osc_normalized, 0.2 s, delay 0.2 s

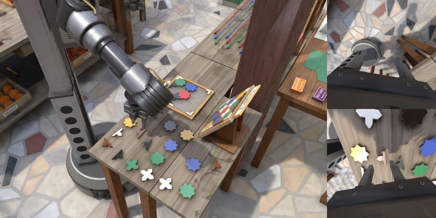R 234 -331 879, 0 -1 -100, 78 -62 0, 46. L 319 379 983, 0 0 -100, 95 -30 0, 80. Base. Camera 192 -1136 1879, 13 65 -75, 98 -19 0

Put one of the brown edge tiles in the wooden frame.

[-0.001, -0.001, -0.036, 0.004, 0.000, -0.016, 0.17, 0.000, 0.000, 0.000, 0.000, 0.000, 0.000, -0.45, 0.000, 0.000, 0.000]
